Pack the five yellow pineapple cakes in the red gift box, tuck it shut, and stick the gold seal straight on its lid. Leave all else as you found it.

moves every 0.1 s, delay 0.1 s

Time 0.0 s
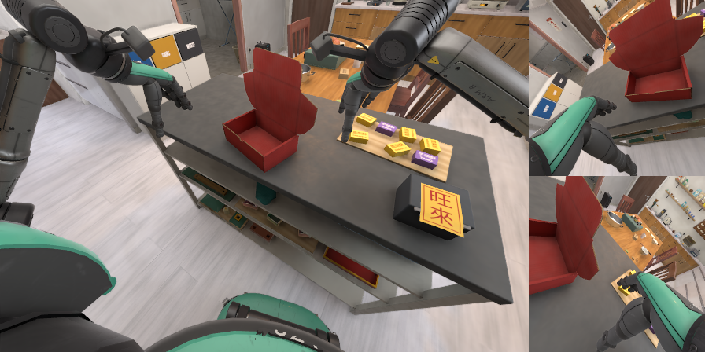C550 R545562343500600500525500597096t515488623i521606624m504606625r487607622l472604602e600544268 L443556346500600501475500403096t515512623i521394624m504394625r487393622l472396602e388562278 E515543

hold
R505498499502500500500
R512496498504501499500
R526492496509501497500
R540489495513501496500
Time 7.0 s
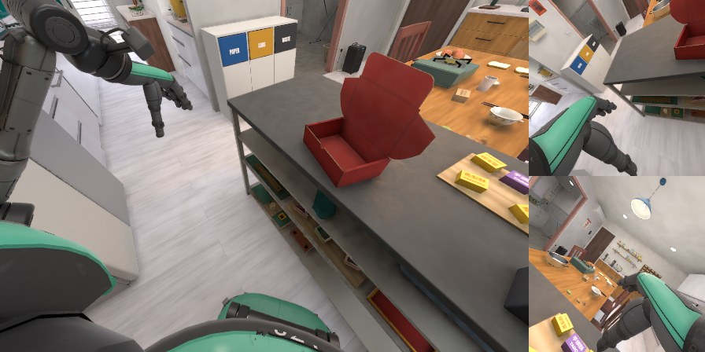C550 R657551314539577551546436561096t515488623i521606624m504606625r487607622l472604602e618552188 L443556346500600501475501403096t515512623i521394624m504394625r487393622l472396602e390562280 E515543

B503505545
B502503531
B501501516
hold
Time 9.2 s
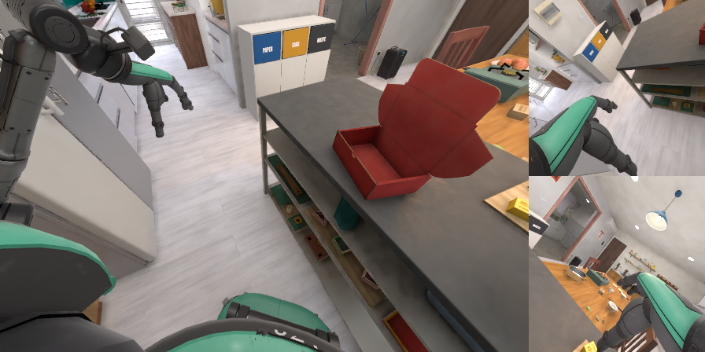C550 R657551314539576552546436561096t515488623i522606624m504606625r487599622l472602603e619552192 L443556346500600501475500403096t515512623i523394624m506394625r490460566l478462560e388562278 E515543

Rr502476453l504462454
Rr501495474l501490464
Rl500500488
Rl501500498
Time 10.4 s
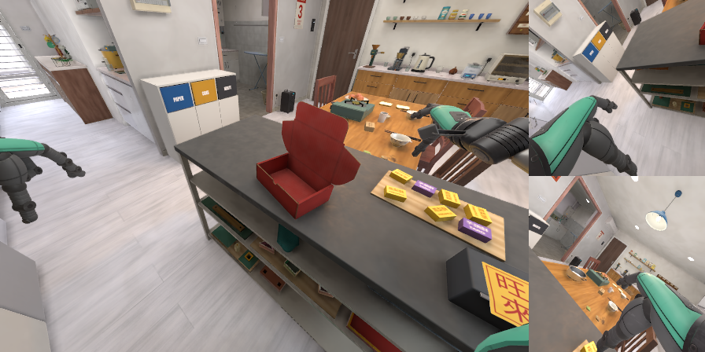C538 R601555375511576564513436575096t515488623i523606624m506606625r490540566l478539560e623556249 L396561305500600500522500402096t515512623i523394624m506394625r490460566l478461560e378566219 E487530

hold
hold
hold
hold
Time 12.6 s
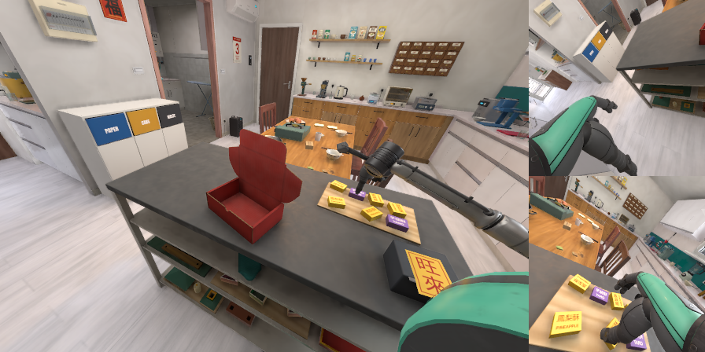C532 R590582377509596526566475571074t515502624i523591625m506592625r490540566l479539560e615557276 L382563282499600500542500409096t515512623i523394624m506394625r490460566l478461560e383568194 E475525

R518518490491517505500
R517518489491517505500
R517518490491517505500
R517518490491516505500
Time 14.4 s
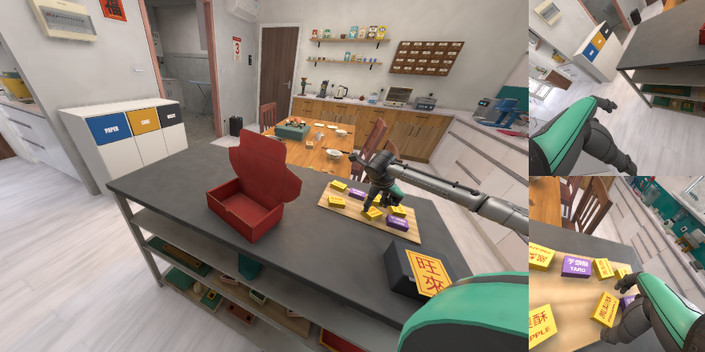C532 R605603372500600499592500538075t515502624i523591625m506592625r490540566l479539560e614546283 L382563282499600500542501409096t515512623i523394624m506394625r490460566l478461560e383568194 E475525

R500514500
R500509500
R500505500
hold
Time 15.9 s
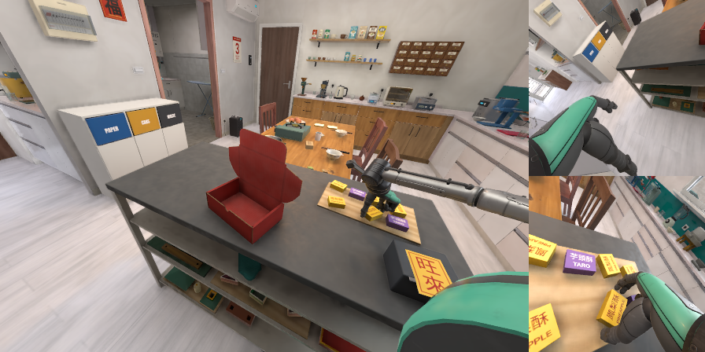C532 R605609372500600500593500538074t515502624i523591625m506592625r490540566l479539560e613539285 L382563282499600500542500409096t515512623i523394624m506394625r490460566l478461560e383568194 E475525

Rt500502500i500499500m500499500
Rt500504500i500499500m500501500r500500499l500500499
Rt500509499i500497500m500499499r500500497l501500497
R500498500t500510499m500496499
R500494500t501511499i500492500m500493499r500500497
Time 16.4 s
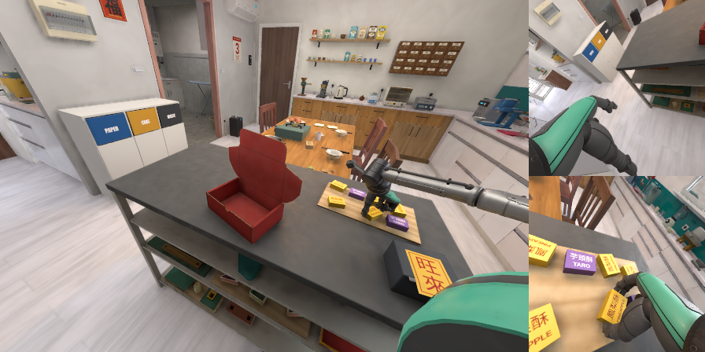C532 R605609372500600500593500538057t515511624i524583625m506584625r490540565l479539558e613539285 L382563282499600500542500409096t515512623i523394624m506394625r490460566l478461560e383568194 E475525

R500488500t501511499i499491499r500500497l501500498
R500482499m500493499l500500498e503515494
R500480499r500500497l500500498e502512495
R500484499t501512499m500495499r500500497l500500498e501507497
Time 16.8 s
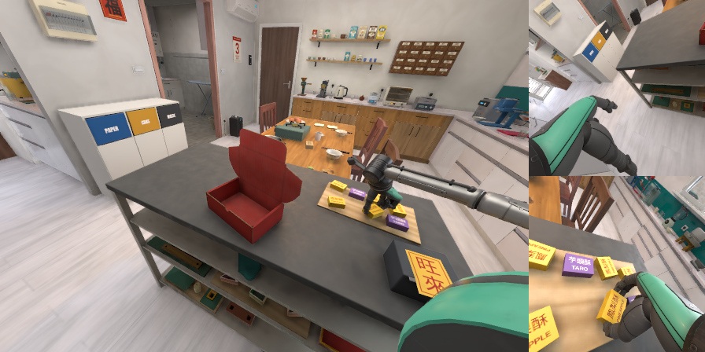C532 R605604372500600500593500538054t515512624i523581625m506582625r490540561l479539555e614544284 L382563282499600500542500409096t515512623i523394624m506394625r490460566l478461560e383568194 E475525

R500491500e501503497
R500496500i500494500r500501497l500501498e500500500
Re500499500
hold
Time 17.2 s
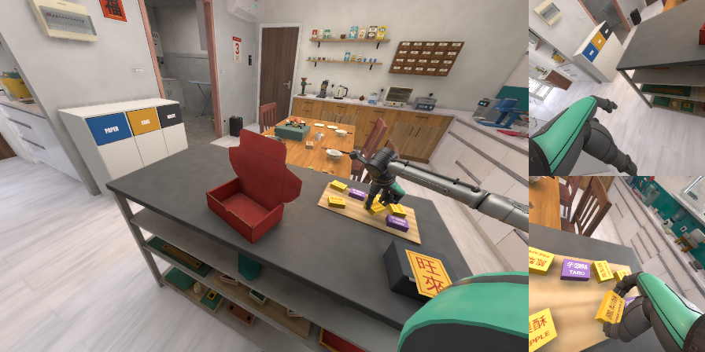C532 R605600372500600500592500538054t515512624i523581625m506581625r490540558l479540553e614546283 L382563282499600500542500409096t515512623i523394624m506394625r490460566l478461560e383568194 E475525

R500499500501500500500r499501499l500501499
hold
hold
Rr500502499l500501499
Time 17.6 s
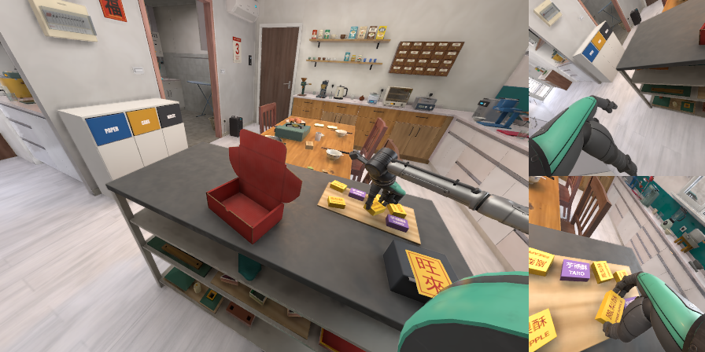C532 R605600372500600501592500538054t515512624i524581625m506581625r490541557l478541552e614547283 L382563282499600500542500409096t515512623i523394624m506394625r490460566l478461560e383568194 E475525

hold
R499497498
R498493495499500499500e500514496
R494489493e497527496
R489486492e493535498
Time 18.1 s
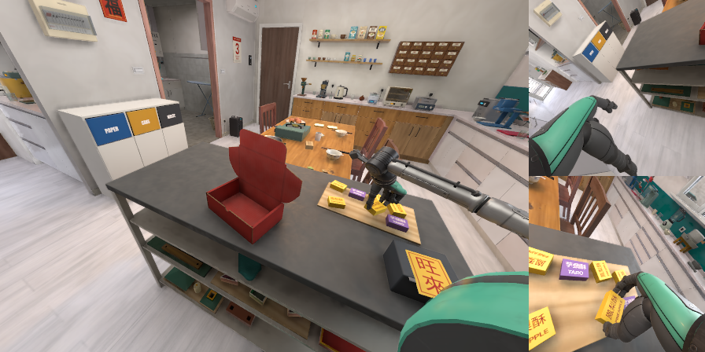C532 R604598371501600500592499538054t515512624i524581625m506581625r490543556l478542551e614549282 L382563282499600500542500409096t515512623i523394624m506394625r490460566l478461560e383568194 E475525

R485484492e489536501
R483485493e487533504
R485488495500500501500e488524505
R491493497e492514503
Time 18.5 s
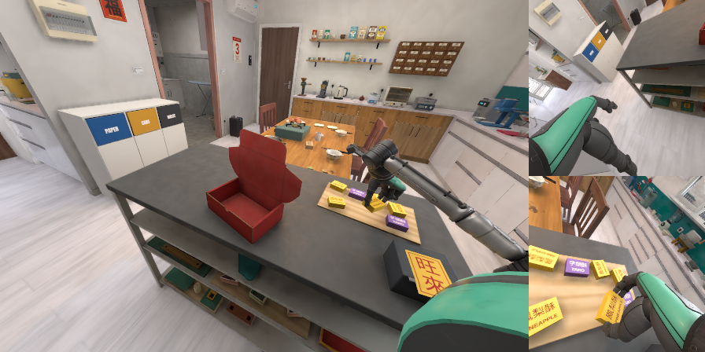C532 R598592368501600500592499538054t515512624i524581625m506581625r490543556l478542551e610563282 L382563282499600500542501409096t515512623i523394624m506394625r490460566l478461560e383568194 E475525

hold
R500499499
hold
hold
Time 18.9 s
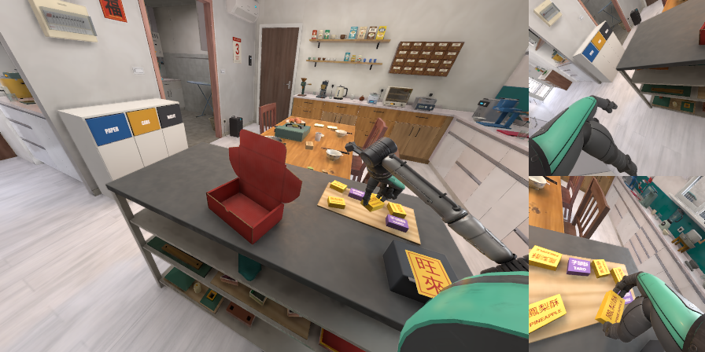C532 R597591368500600500592500538054t515512624i524581625m506581625r490543556l478542551e608566283 L382563282499600500542501409096t515512623i523394624m506394625r490460566l478461560e383568194 E475525

R491499496500499501500
R481498490500498502500e503498497
R467497482500497504500e507489497
R457496476500495506500e510481497
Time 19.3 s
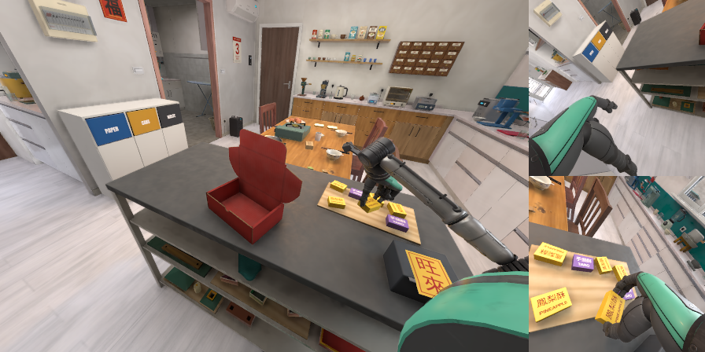C532 R592591365498600500592501540054t515512624i524581625m506581625r490543556l478542551e608566283 L382563282499600500542500409096t515512623i523394624m506394625r490460566l478461560e383568194 E475525

R450496473499494507500e510476499
R448496472499494507500e508471502
R447496472499494507500t502512499i499493499e506465506
R448496473499494507500e503464509
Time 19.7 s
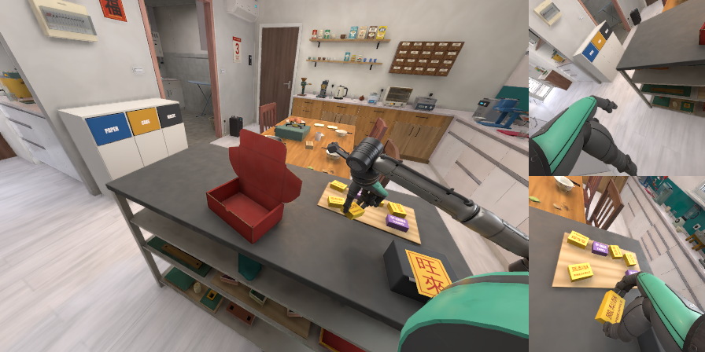C532 R571589354490599499588509547054t515512624i524581625m506581625r490543556l478542551e612557282 L382563282499600500542500409096t515512623i523394624m506394625r490460566l478461560e383568194 E475525

R453497474498495507500e499475510
R458496477499496507500e493498511
R458497478499496507500e486523514
R453498477499495506500e481530519
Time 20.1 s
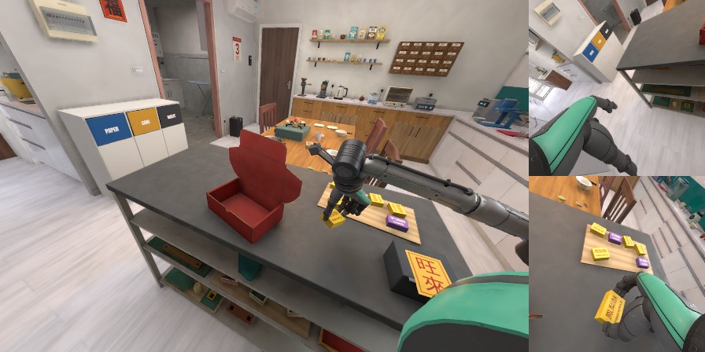C532 R552588344481598497583517552054t516512624i523581625m506581625r490543556l478542551e612548286 L382563282499600500542501409096t515512623i523394624m506394625r490460566l478461560e383568194 E475525

R451496480499494505500e479515524
R453496487500495504500e478499527
R457497493500495503500e478493527
R457498499500495502500e473491529
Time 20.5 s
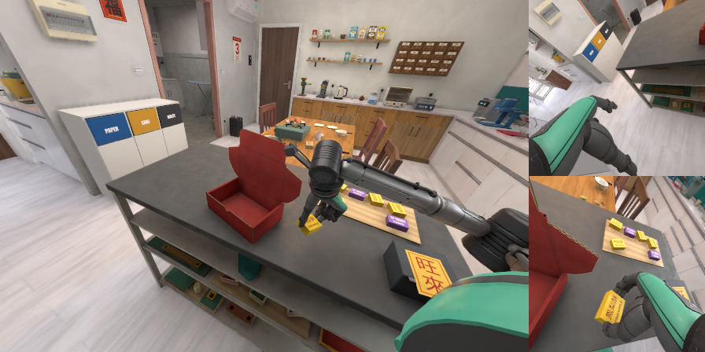C532 R533587337476597496578522558054t516512624i523581625m506581625r490543556l478542551e604555295 L382563282499600500542500409096t515512623i523394624m506394625r490460566l478461560e383568194 E475525

R455498505500495501500e467490531
R453498514501495499500e461489532
R453498521501495497500e456489531
R455499529502495495500e452491528
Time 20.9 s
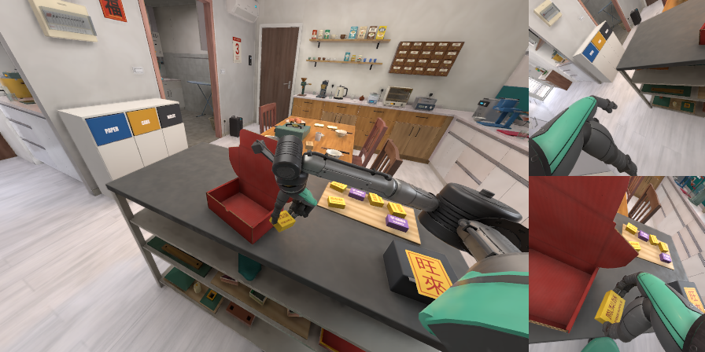C532 R517586339476597494574522563054t516512624i523581625m506581625r490543556l478542551e591552308 L382563282499600500542501409096t515512623i523394624m506394625r490460566l478461560e382568194 E475525

R456499535503495493500e449493524
R457499540503496493500t500512499m500496500e446494519
R457499542503496493500e445493515
R457500543503495492500e443491511
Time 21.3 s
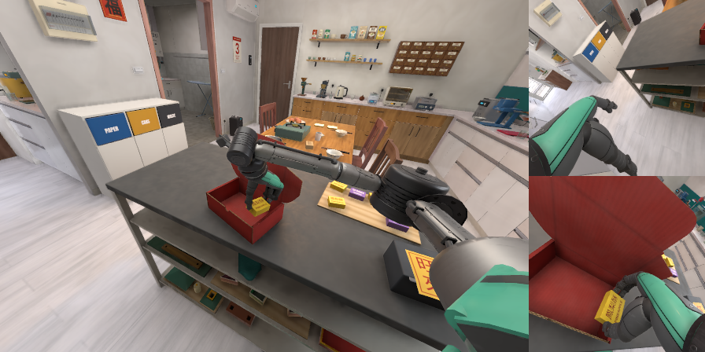C532 R497586355487599496572512569054t516512624i523581625m506581625r490543556l478542551e570548318 L382563282499600500542500409096t515512623i523394624m506394625r490460566l478461560e383568194 E475525

R457501542503495492500e443483507
R459502542503496493500e445480501
R464504539503497495500e446486497
R473507531
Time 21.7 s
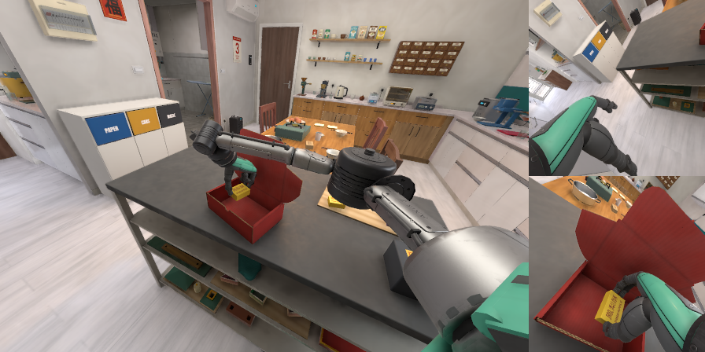C532 R480586372499600499568502573054t516512624i523581625m506581625r490543556l478542551e546542321 L382563282499600500542500409096t515512623i523394624m506394625r490460566l478461560e383568194 E475525

R483508521
R492506511
hold
hold
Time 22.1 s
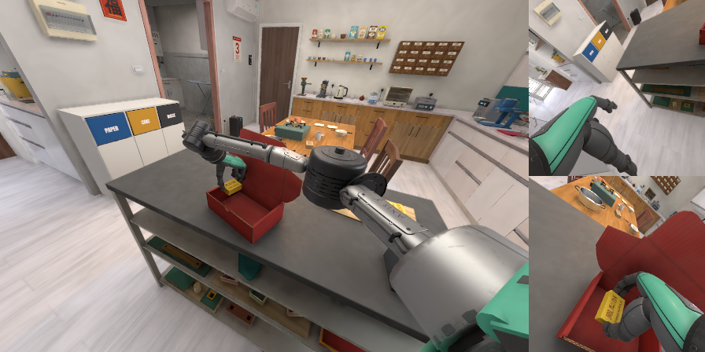C532 R474588379500600500567500574054t516512624i523581625m506581625r490543556l478542551e533541319 L382563282499600500542500409096t515512623i523394624m506394625r490460566l478461560e383568194 E475525

hold
R498507504
R497515507500501500500
R497524507
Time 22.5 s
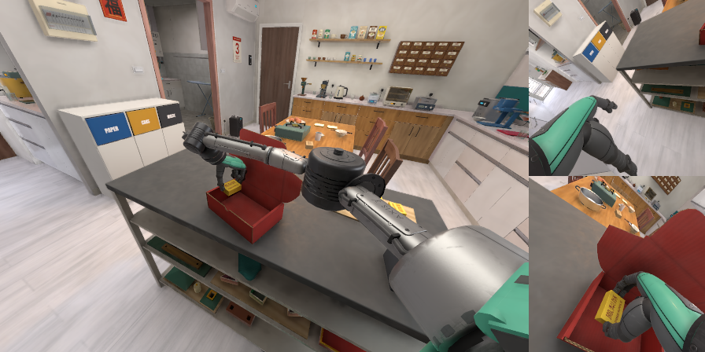C532 R473590381499600500567500574054t516512624i523581625m506581625r490543556l478542551e532541319 L382563282499600500542501409096t515512623i523394624m506394625r490460566l478461560e382568194 E475525

R498528505
R499531501
R500529500
R500525500
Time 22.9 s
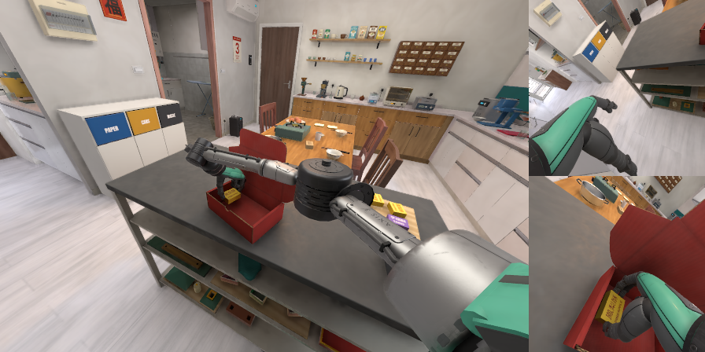C532 R473602382500600500568500573054t516512624i523581625m506581625r490543556l478542551e528546318 L382563282499600500542500409096t515512623i523394624m506394625r490460566l478461560e383568194 E475525

R500519500
R500512499
R501508499
hold
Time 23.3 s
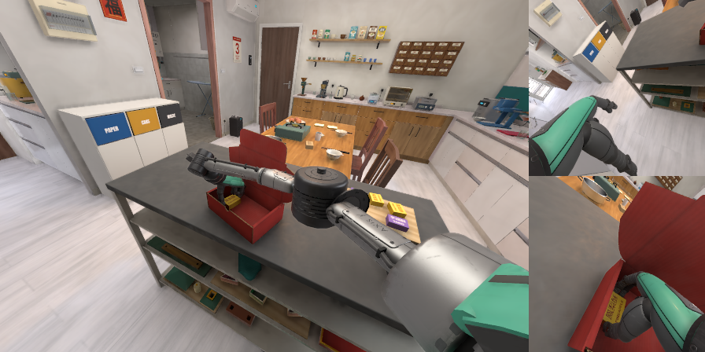C532 R472608382500600500568500573054t516512624i523581625m506581625r490543556l478542551e527550317 L382563282499600500542501409096t515512623i523394624m506394625r490460566l478461560e383568194 E475525

R501507500
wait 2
Rt500509499i500496500m500497500
Rt500503500i500498500m500499500
Rt500499500i500501500m500501500
Rt500499500i500501500m500501500
Rt500498500i500502500m500502500
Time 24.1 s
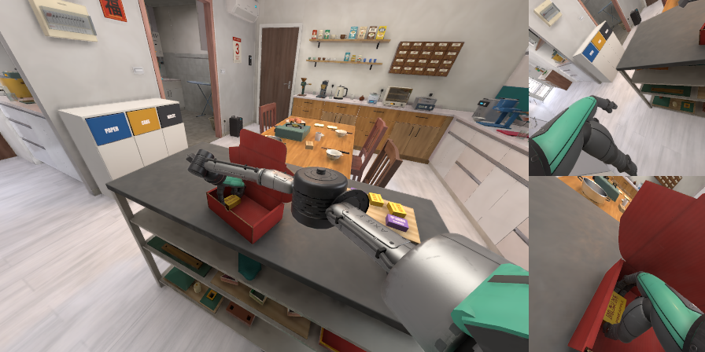C532 R472608383499600501568500573056t515511624i523581625m506582625r490543556l478542551e527551317 L382563282499600500542501409096t515512623i523394624m506394625r490460566l478461560e383568194 E475525

Rt500498500i500502500m500502500
Rt500495500i500506500m500506500r500499501l500499501
Rt500492500i500509500m500508500r500499502
Rt500494500r500498506l501498505
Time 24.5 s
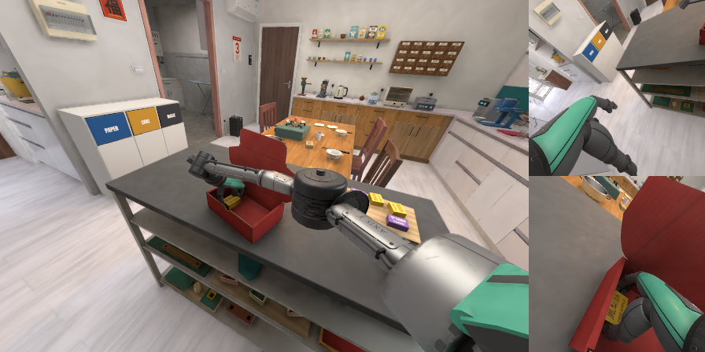C532 R473610382500600500568500573061t515508624i523584625m506584625r490543556l478542551e527551317 L382563281499600500542500409096t515512623i523394624m506394625r490460566l478461560e383568194 E475525

Rr500499504l501499503
Rr500497504l501499506
Rr500499505
Rl500499504
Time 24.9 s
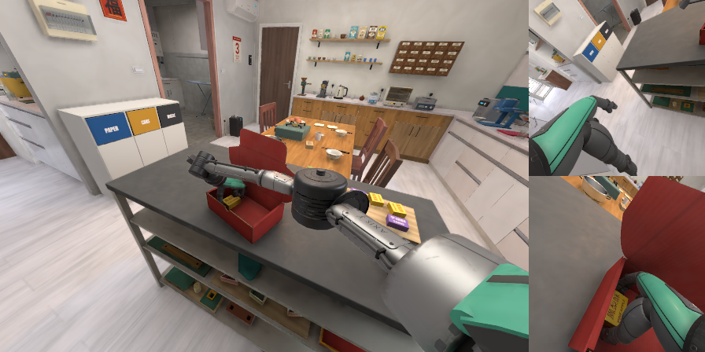C532 R473610382500600500568500573075t515502624i523592625m506591625r490541561l478540555e527551317 L382563282499600500542500409096t515512623i523394624m506394625r490460566l478461560e383568194 E475525

R500499500l500500502
R500496500
R500485499r500500501e501490502
R500473499
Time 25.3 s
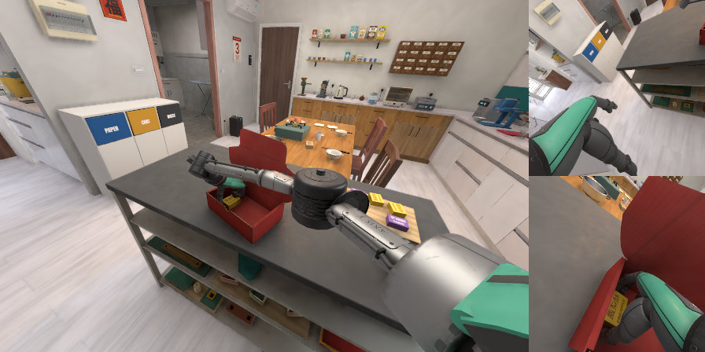C532 R473609382500600500568500573075t515502624i523592625m506591625r490540565l478539559e527551317 L382563282499600500542500409096t515512623i523394624m506394625r490460566l478461560e383568194 E475525

R502461497
R505457493
R512461486
R519471479
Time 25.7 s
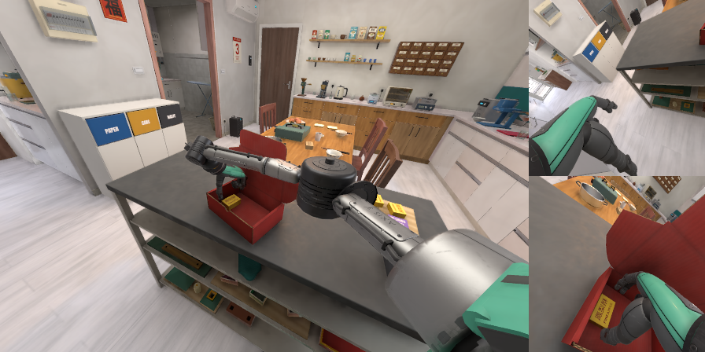C532 R473596381500600500568500573075t515502624i523592625m506591625r490540566l478539559e531545319 L382563282500600500542500409096t515512623i523394624m506394625r490460566l478461560e383568194 E475525

R529482470e546493507
R536489463500499500500e553491505
R540495458e556484501
R541497456499498499500e552477497
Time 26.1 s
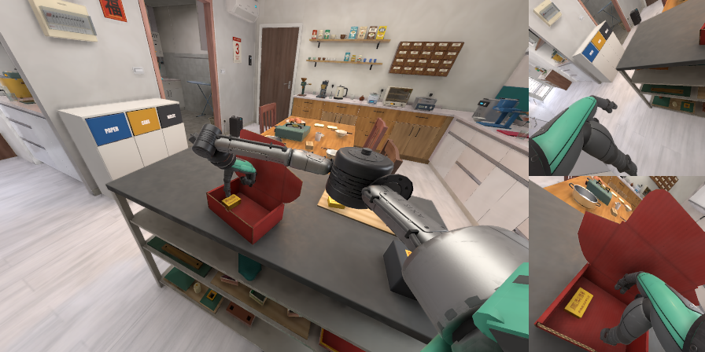C532 R484587370499600501567500574075t515502624i523592625m506591625r490540566l478539559e548541322 L382563282500600500542500409096t515512623i523394624m506394625r490460566l478461560e383568194 E475525

R542499455e549474493
R542499456498499499500e546473489
R543499460499499500500e547478485
R544499465499498500500e545491483
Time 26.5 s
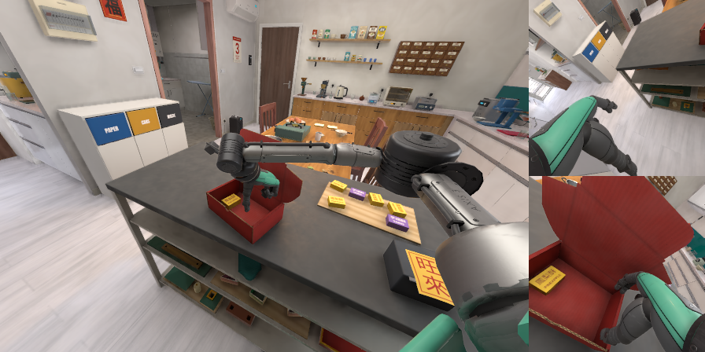C532 R499586354500600501566499575075t515502624i523592625m506591625r490540566l478539559e568531319 L382563282500600500542500409096t515512623i523394624m506394625r490460566l478461560e383568194 E475525

R545500472498497500500e547501480
R545501481498497499500e545506478
R546501492499497499500e546507473
R547502500499496499500
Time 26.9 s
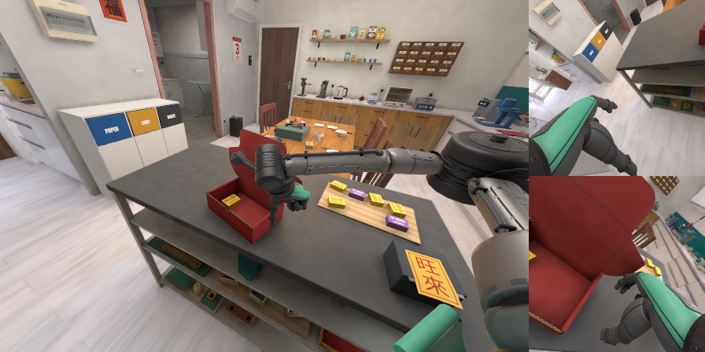C532 R518585340499600501563500578075t515502624i523592625m506591625r490540566l478539559e587529311 L382563282500600500542501409096t515512623i523394624m506394625r490460566l478461560e383568194 E475525

R547501509499495500500
R548502517499495500500
R549502526500494500500
R550502531500494500500
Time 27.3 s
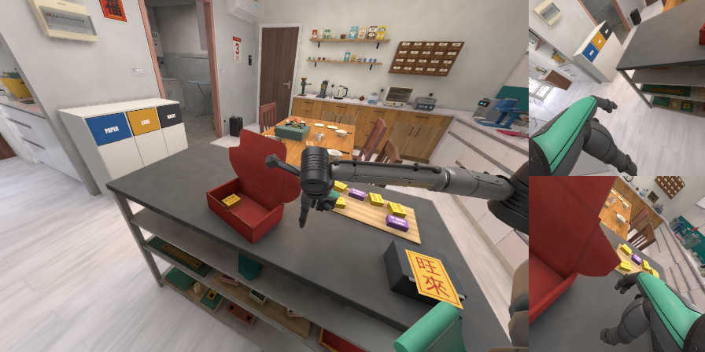C532 R538586343499600500558501582075t515502624i523592625m506591625r490540566l478539559e605535297 L382563282500600500542501409096t515512623i523394624m506394625r490460566l478461560e383568194 E475525

R550503534500494499500
R550502535500494499500
R550502535501493500500
R550502535501493500500
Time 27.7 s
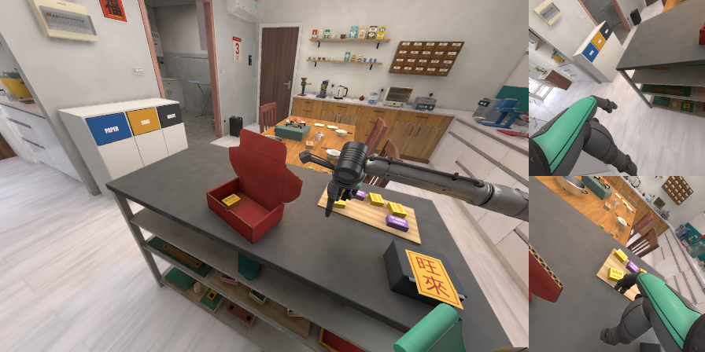C532 R555587355500600499551501586075t515502624i523592625m506591625r490540566l478539560e614539284 L382563282500600500542500409096t515512623i523394624m506394625r490460566l478461560e383568194 E475525

R549502536501493500500
R549502536501494500500
R549502536501494500500
R549502535500493500500
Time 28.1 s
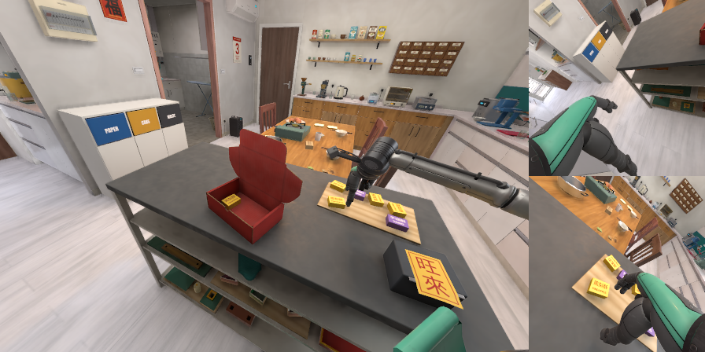C532 R578588371500600499542501591075t515502624i523592625m506591625r490540566l478539559e617541278 L382563282500600500542501409096t515512623i523394624m506394625r490460566l478461560e383568194 E475525

R548503535500493500500
R548503535501494500500
R546506531501495500500
R543509525501496501500
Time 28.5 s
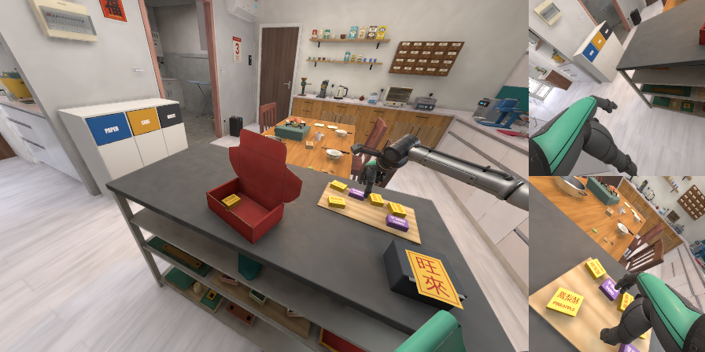C532 R596589383500600499534501594075t515502624i523592625m506591625r490540566l478539560e616540280 L382563282499600500542501409096t515512623i523394624m506394625r490460566l478461560e383568194 E475525

R540515517501497500500
R536518511
R527517506
R518512503
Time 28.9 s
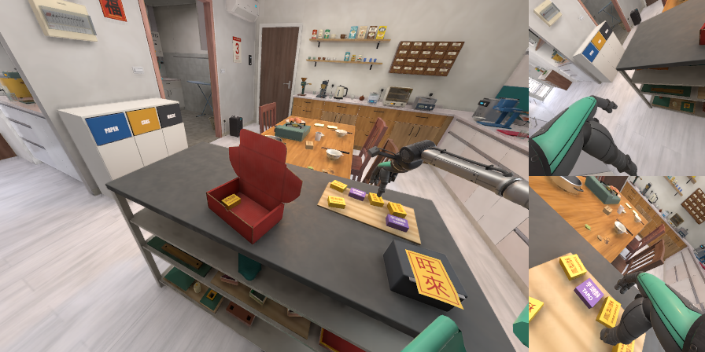C532 R616595393500600499529501596075t515502624i523592625m506591625r490540566l478539560e614540284 L382563282499600500542501409096t515512623i523394624m506394625r490460566l478461560e383568194 E475525

R508507501
R502502501
hold
hold
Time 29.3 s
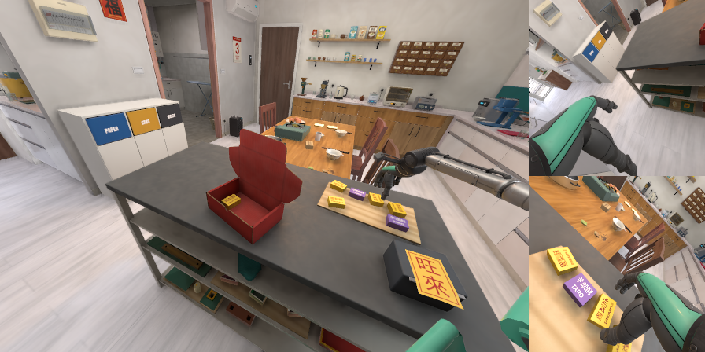C532 R621598394500600500529500596075t515502624i523592625m506591625r490540566l478539560e613540286 L382563282499600500542500409096t515512623i523394624m506394625r490460566l478461560e383568194 E475525

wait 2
R499504500
R498510501500499500500
R497515501
R498516501
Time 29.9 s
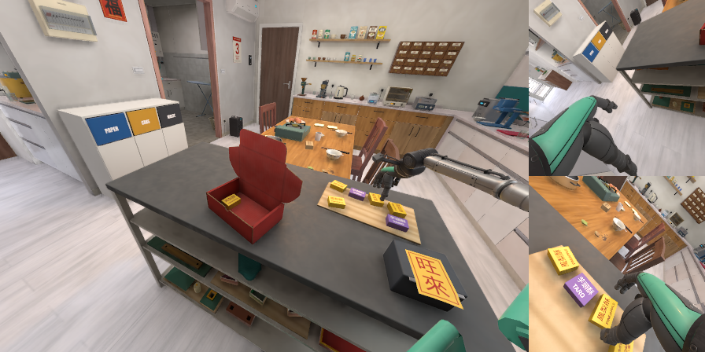C532 R620600394500600500528500596075t515502624i523592625m506591625r490540566l478539560e613540286 L382563282499600500542501409096t515512623i523394624m506394625r490460566l478461560e383568194 E475525

R499516500
R500515500
R500511500
R500507500
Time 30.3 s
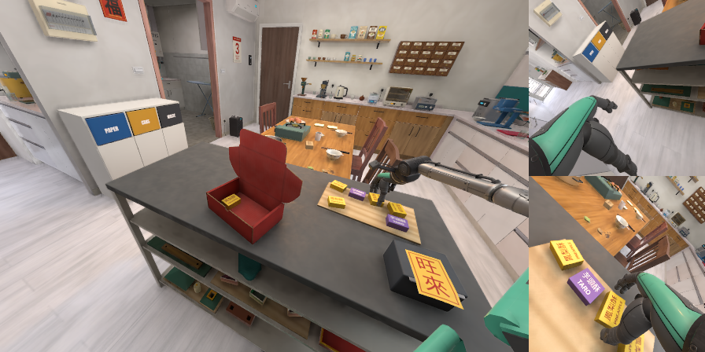C532 R620607394500600500528500596075t515502624i523592625m506591625r490540566l478539560e612541287 L382563282499600500542500409096t515512623i523394624m506394625r490460566l478461560e383568194 E475525

R500504500
hold
hold
hold
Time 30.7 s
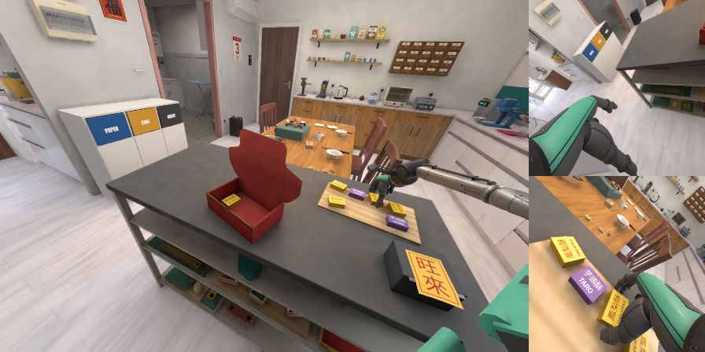C532 R619609394500600500528500596075t515502624i523592625m506591625r490540566l478539560e612541288 L382563282499600500542500409096t515512623i523394624m506394625r490460566l478461560e383568194 E475525

Rt500507500i500493500m500494500
Rt500513500i500487500m500488500
Rt500513500i500487500m500488500
Rt500503500i500499500m500500501
Rt500507500i500498500m500499500r500500498l501500498
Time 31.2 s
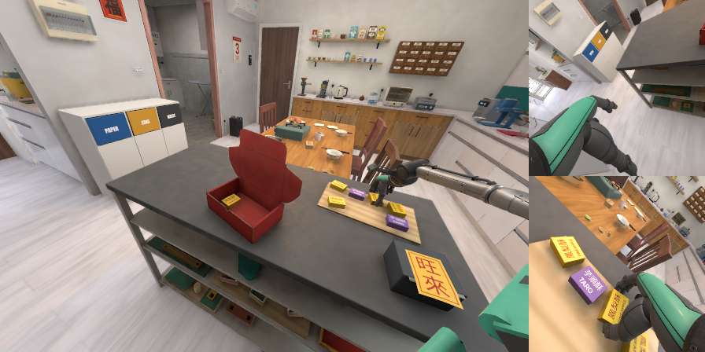C532 R619609394500600500528500596057t515510624i523582625m506582625r490540566l478539560e612541288 L382563282499600500542500409096t515512623i523394624m506394625r490460566l478461560e383568194 E475525

Rt500512499i500496500m500497499r500500497
R500495499l501500497
R500488499t501512499i500492500m500494499r500500497
R500475500m500493499r500500497l501500498
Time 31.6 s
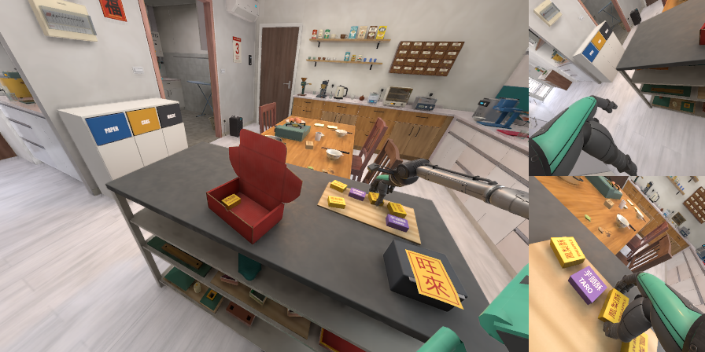C532 R619608394500600500528500596055t515513624i524583625m507583625r490540564l479540557e612541288 L382563282499600500542500409096t515512623i523394624m506394625r490460566l478461560e383568194 E475525

R499463500r500500497l500500498
R498456499r500500497l500500498
R495455497
R489462493500501501500t501512499r500501497l500501498
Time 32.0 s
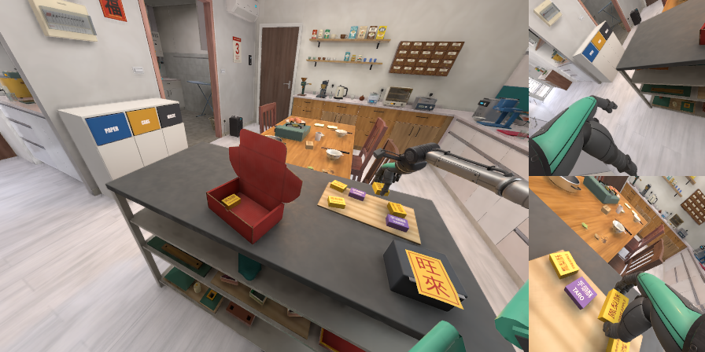C532 R619593394500600500528500596054t515512624i524581625m507582625r490540560l479540554e613540285 L382563282499600500542500409096t515512623i523394624m506394625r490460566l478461560e383568194 E475525

R480471487500503501500
R470481480500504500500
R460490474499505499500i499493499r500501499l500501498
R454497470499505500500
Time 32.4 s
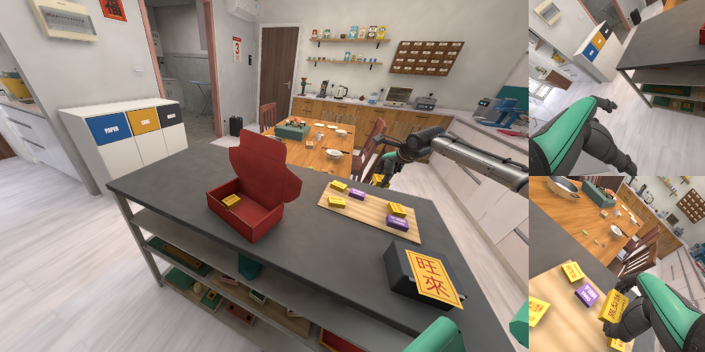C532 R610582388500600501532499595054t515512624i524581625m507582625r490541558l479541553e616539281 L382563282499600500542500409096t515512623i523394624m506394625r490460566l478461560e382568194 E475525

R450501469499506500500e506503487
R449502468499506500500t502512499r499501499e505503491
R448503468500506500500e503503496
R449502467500506501500e501500500
